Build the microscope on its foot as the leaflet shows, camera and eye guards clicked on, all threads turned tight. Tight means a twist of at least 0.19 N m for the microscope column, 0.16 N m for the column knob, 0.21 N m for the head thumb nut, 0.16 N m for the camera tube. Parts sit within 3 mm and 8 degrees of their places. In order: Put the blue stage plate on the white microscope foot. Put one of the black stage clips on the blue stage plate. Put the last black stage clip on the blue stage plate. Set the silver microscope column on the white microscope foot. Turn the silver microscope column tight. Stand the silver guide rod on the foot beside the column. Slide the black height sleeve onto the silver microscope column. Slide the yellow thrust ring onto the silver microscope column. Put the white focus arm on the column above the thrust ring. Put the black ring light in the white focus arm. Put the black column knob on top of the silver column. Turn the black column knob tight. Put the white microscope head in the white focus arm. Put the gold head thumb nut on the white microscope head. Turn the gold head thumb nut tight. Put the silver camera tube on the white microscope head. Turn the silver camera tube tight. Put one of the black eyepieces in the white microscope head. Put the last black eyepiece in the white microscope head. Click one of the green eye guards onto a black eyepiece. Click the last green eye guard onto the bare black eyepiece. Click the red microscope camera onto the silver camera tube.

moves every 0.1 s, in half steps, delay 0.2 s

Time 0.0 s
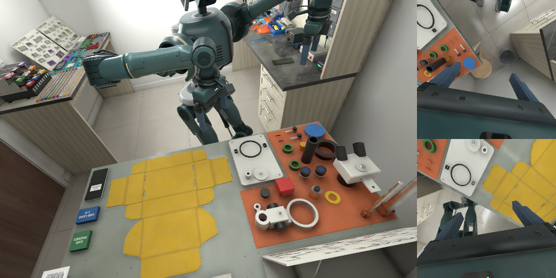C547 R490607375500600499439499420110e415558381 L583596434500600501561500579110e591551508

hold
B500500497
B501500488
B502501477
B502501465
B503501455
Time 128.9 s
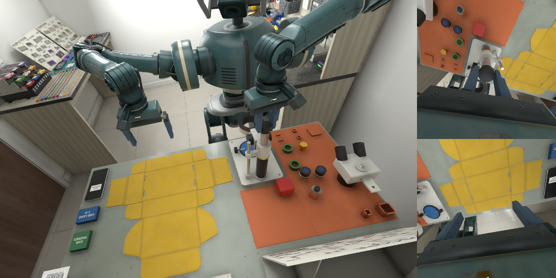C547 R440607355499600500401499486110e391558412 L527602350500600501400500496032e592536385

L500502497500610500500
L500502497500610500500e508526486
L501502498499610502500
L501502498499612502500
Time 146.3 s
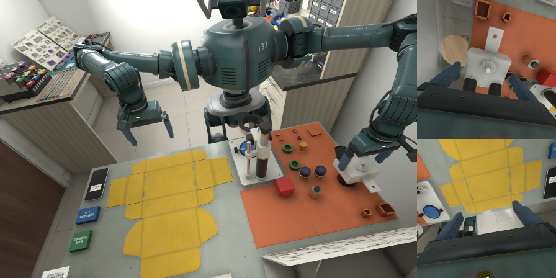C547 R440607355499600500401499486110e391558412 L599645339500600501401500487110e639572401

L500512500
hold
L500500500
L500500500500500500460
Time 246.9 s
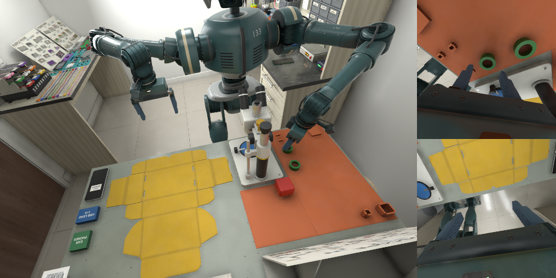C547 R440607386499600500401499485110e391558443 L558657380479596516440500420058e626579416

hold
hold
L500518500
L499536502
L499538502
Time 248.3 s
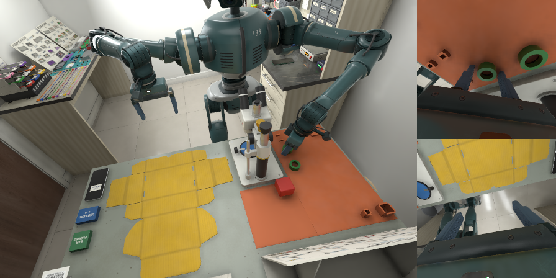C547 R440607386499600500401499485110e391558443 L558666380479597516440500420044e625583415

hold
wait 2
L500476500
L500448503497502500500
L498420512488512496500
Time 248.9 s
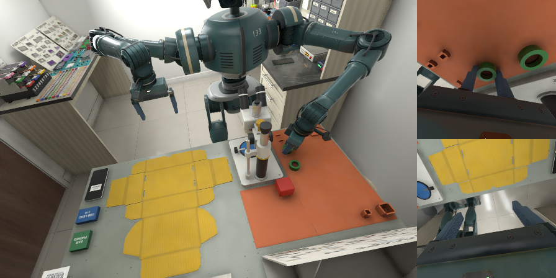C547 R440607386499600500401499485110e391558443 L558665381479597516440500420039e625582415

L495402522481520492500
L496388525478524492500e514428527
L497384526478526492500
L496384527476526491500
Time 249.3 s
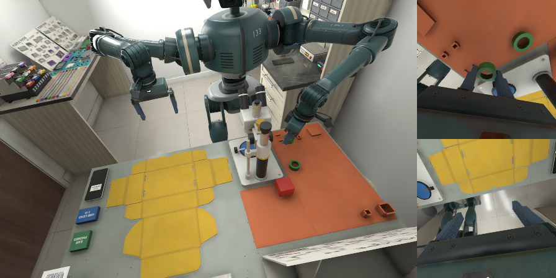C547 R440607386499600500401499485110e391558443 L558646384484598507432494427039e629570420

L496386527476526491500
L496384527476526491500
L493384528478526492500e501440537
L485394532478526492500
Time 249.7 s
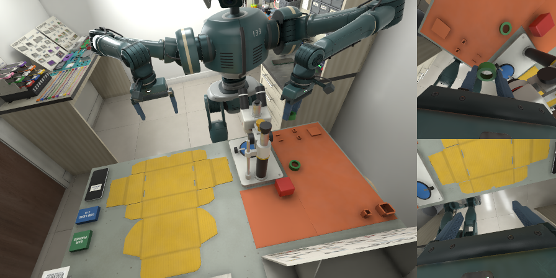C547 R440607386499600500401499485110e391558443 L557621389490599491418486444039e631557427

L474408536478526490500
L455434543477524487500
L435458553477524487500
L415482555478524485500
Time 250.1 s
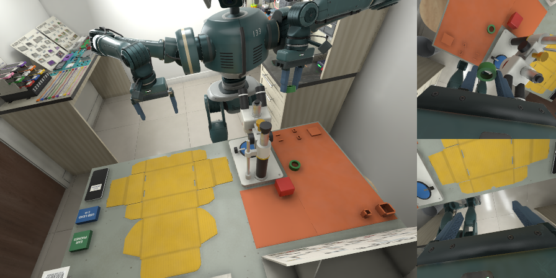C547 R440607386499600500401499485110e391558443 L553599396494597475408485464039e627545432

L404498549480524484500
L397508530480524484500
L396514512480522484500e368452476
L413514497483518486500e386468486
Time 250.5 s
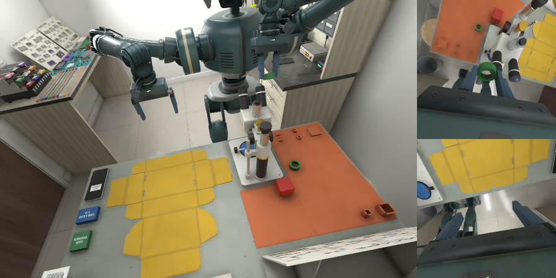C547 R440607386499600500401499485110e391558443 L534596407499592460402492483039e605531426

L436514490489514491500e419486489
L467514487495508496500e458498489
L490512484e486504492
Le498506496
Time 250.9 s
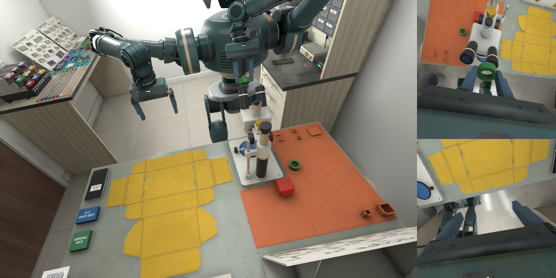C547 R440607386499600500401499485110e391558443 L518599407502587450400501496039e586527423

L500502497
hold
L500500500498500499500
hold
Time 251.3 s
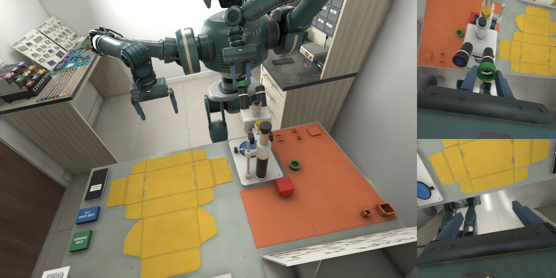C547 R440607386499600500401499485110e391558443 L517600405502587450400500497039e586528423

hold
L500506497
L501512493
L502512491
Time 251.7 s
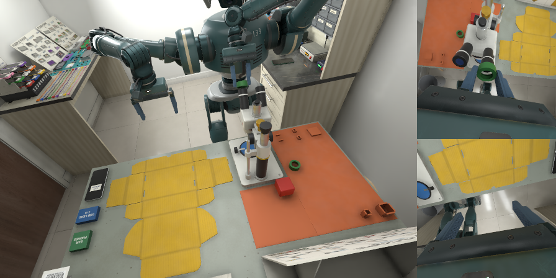C547 R440607386499600500401499485110e391558443 L517601405503586450400501497039e586527423

L501508493
L501504496
L500502497
hold
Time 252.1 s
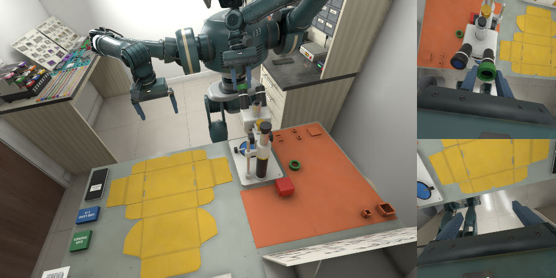C547 R440607386499600500401499485110e391558443 L517603403503586450400501497039e586528421

hold
L501504496
L500510490
L500512487
L503516484
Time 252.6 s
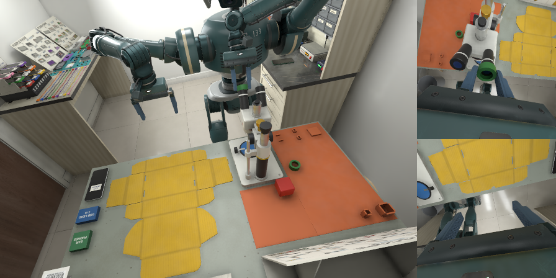C547 R440607386499600500401499485110e391558443 L517603403502586450400501497039e586529421

L503516484
hold
L503510490
L504504495
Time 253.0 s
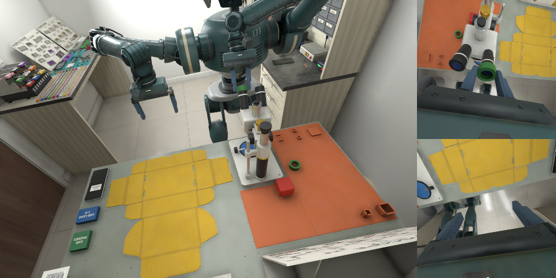C547 R440607387499600499401499485110e391558443 L517603403502586449400501497039e586529421

L502500501
L502496504
L501494506
hold
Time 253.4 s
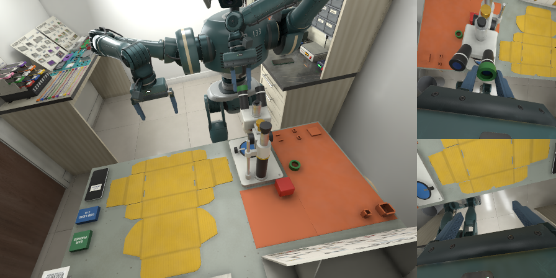C547 R440607386499600500401499485110e391558443 L517603403502586450400501497039e586529421

hold
hold
L500504497
L501506496
L501504496
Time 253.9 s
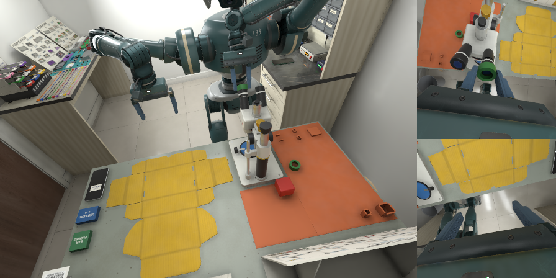C547 R440607386499600500401499485110e391558443 L517603403503586450400501497039e586529421

L501502498502500501510
L501500498500500500508
L500500500500500500500
hold
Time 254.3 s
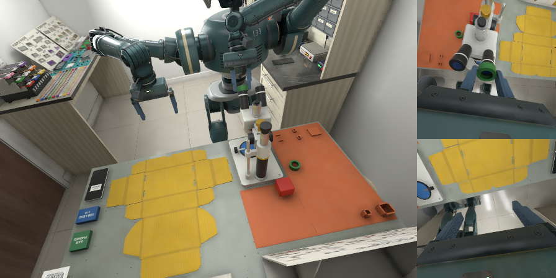C547 R440607386499600500401499485110e391558443 L517603403502586450400500497049e586529421

hold
hold
L500484516
L505470532502498501500
L534472535504490508500
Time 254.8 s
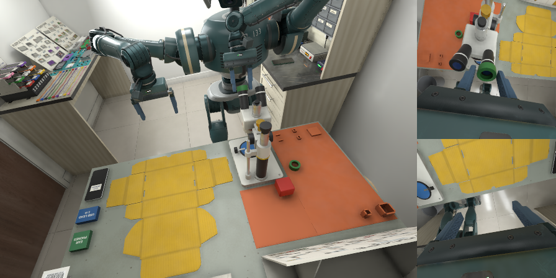C547 R440607386499600500401499485110e391558443 L517602404502586450400501497047e586528422

L568486527509480515500
L597496519514472521500
L610504513517468524504
L606518505518466525500e633554545
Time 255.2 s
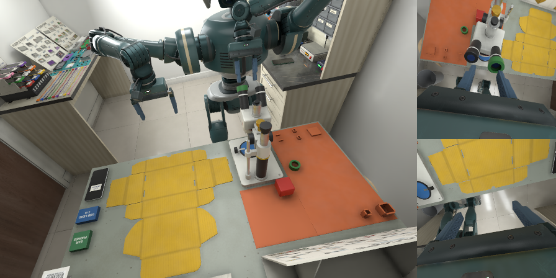C547 R440607386500600500401500485110e391558443 L530598410499589455402491483047e603530427

L596534492520464523503
L580554474519464521500
L568572460519462518504
L557582448519462518500
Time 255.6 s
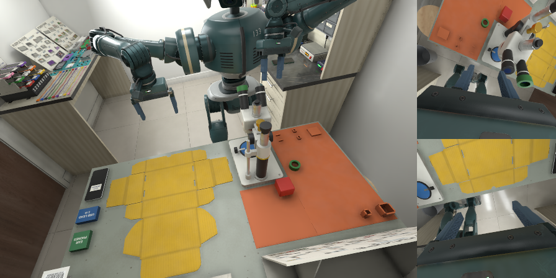C547 R440607386500600500401500485110e391558443 L549603410493594466411479459054e629544435

L552586442519464518500
L549590439522464518500
L544588438520462516500e520554498
L532584431520462516500e505544484
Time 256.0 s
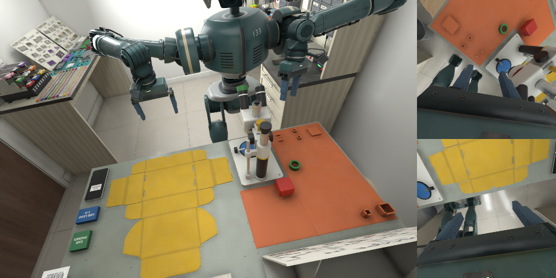C547 R440607386500600500401500485110e391558443 L561621399488597478430476433058e639560436

L516576426522462515500e486536463
L497570418521462512500
L480566410521464509500
L471562405522464510500
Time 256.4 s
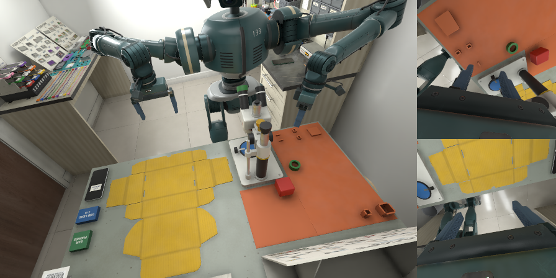C547 R440607386499600500401499485110e391558443 L567639384481598490455483413058e636569429

L467556410522464510500
L470544425518472507500
L477534446512480504500
L485524470505488504500
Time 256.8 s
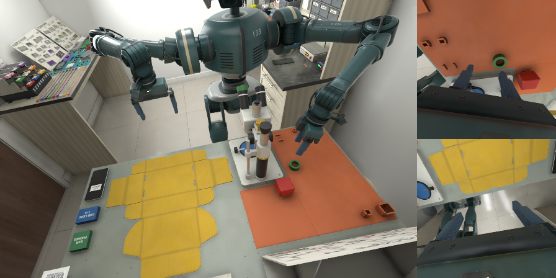C547 R440607386499600500401499485110e391558443 L561654363476597503482498402058e624578414

L493518489
L498510496
hold
hold
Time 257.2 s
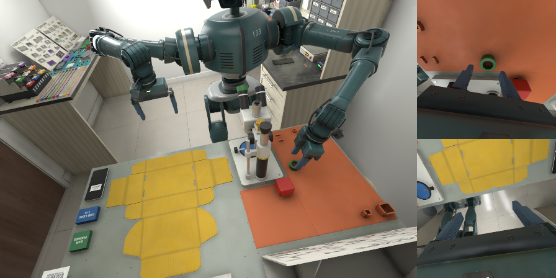C547 R440607386499600500401499485110e391558443 L559658359474596504488501401058e620581411

hold
L500518500
L500536500
L499538502
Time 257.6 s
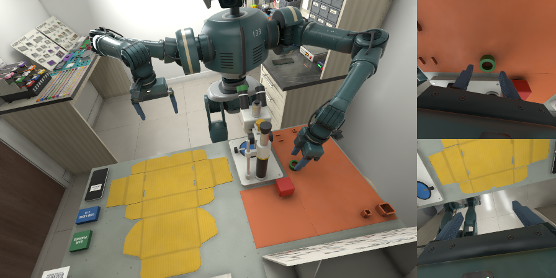C547 R440607386499600500401499485110e391558443 L559661359474597504487500401058e620582411

L497528500
L500514500
hold
hold
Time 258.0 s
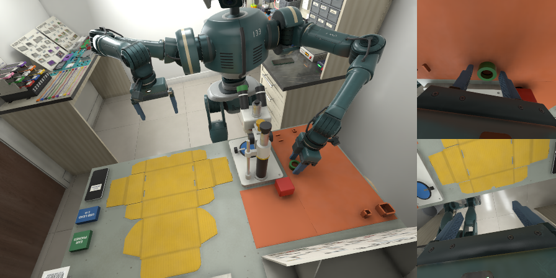C547 R440607386499600500401499485110e391558443 L559666359474596504487500401058e619585410

L500500500500500500460
L500500500500500500460
L500500500500500500460
L500500500500500500460
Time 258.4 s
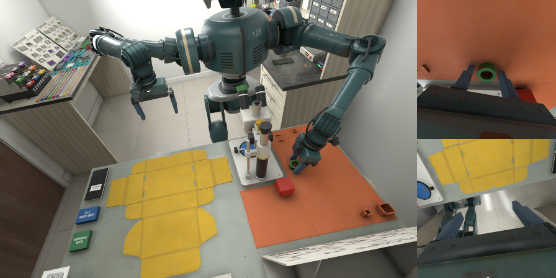C547 R440607386499600500401499485110e391558443 L559666359474596503487500401042e619585410

L500500500500500500461
hold
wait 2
L500474500
L500444500496504499500
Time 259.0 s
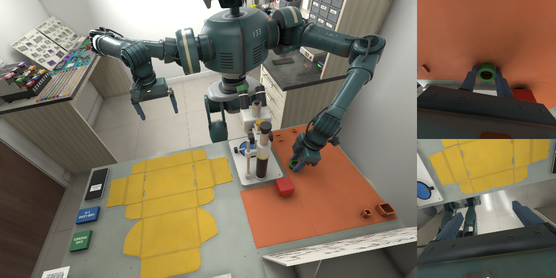C547 R440607386499600500401499485110e391558443 L559666359474596504487500401039e619585410

L501414498487514497500
L502396501481526495500
L502390520478532492500e526430531
L503398544478532490500e532430541
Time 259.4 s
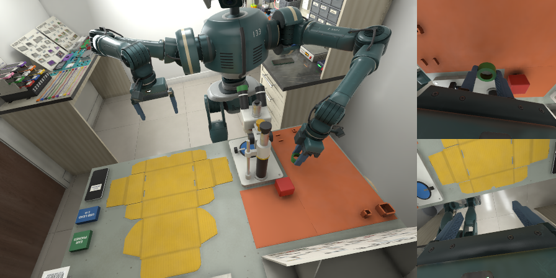C547 R440607386499600500401499485110e391558443 L559646359476597496474490404039e623576413

L506410569477532487500e540444550
L507420585477534487500e542454557
L507422593478534485500e538456561
L507424597478532485500e534460563
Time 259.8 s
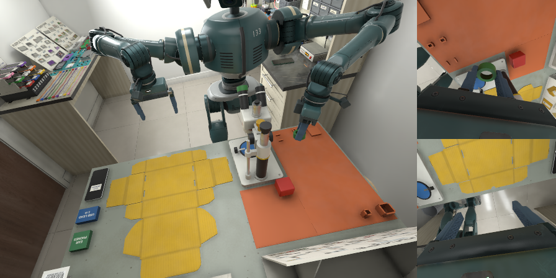C547 R440607386499600500401499485110e391558443 L560628372482597485453478415039e631563424

L505424596478532485500e531464563
L505424593478532485500e525466561
L497428590481532485500e516468554
L485434583481532485500e502464540
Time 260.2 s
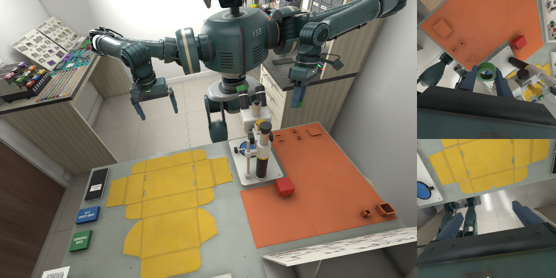C547 R440607386499600500401499485110e391558443 L562611393487595471431471434039e638555438

L460448563481534482500
L435464543481532479500
L407480520481530479500
L390492507482530481500
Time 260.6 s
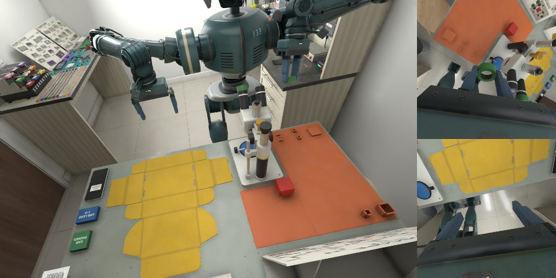C547 R440607386499600500401499485110e391558443 L554599407492591459414473457039e633544441

L402498498485526483500e384438450
L426500497489518488500
L461506492494510495500
L487510487
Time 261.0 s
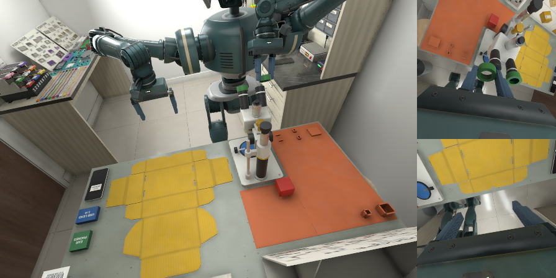C547 R440607386499600500401499485110e391558443 L533599407496586450404482478039e609530430

L498508490500500500500
L500502497
L500500500
hold
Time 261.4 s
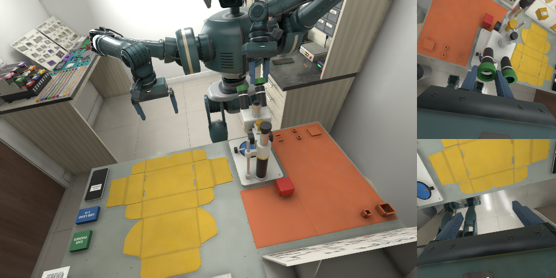C547 R440607386499600500401499485110e391558443 L532600406496586450404482478039e606530428

hold
hold
L500504497
L499510492
L500512490
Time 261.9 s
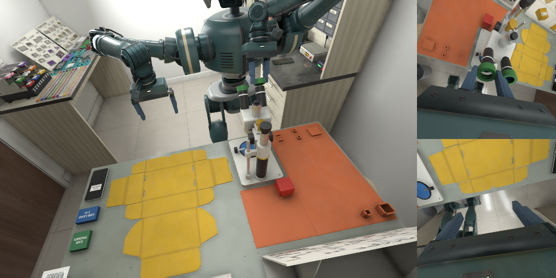C547 R440607386499600500401499485110e391558443 L532600406496586449404482478039e607531427

L500510490
L499506494
hold
hold
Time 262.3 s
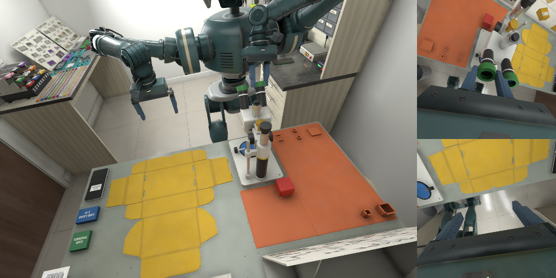C547 R440607386499600500401499485110e391558443 L532602404496586450404482478039e606532426

hold
L501504496
L500510490
L500512487
L501514483
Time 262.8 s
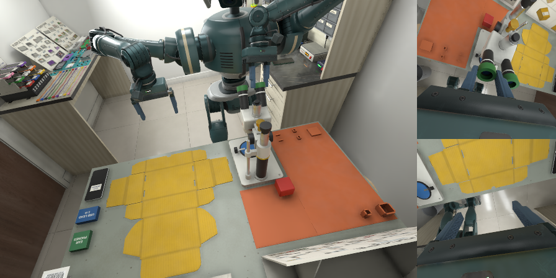C547 R440607387499600499401499485110e391558443 L532603403495586449404482478039e606532426

L501516483
L501514486
L500508490
L501504496
L500498500
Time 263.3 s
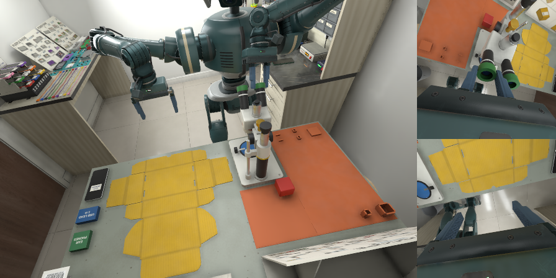C547 R440607387499600499401499485110e391558443 L532603403495586449404482479039e606532425

L499494504
L501494506
hold
hold
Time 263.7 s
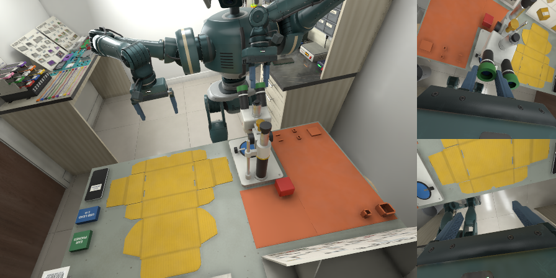C547 R440607386499600500401499485110e391558443 L532602404496586450404482478039e606532426

hold
L500502497
L499506494
hold
L500502497500500500510
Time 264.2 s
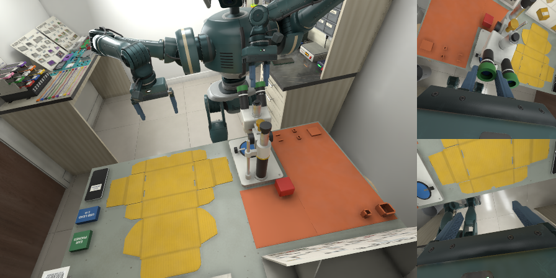C547 R440607386499600500401499485110e391558443 L532603404496586450404482478039e606532426

L501500498500500500509
L500500500
hold
hold
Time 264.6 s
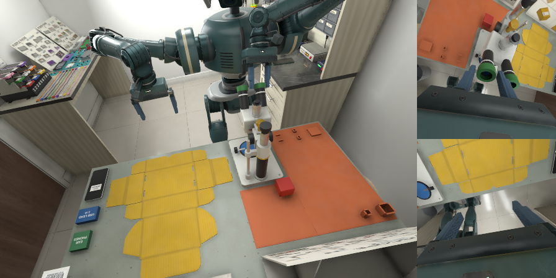C547 R440607386499600500401499485110e391558443 L532603403495586450404482478048e606532425

hold
L499482517
L499464530500502500500
L505444519503512493500
L516436493507524485500
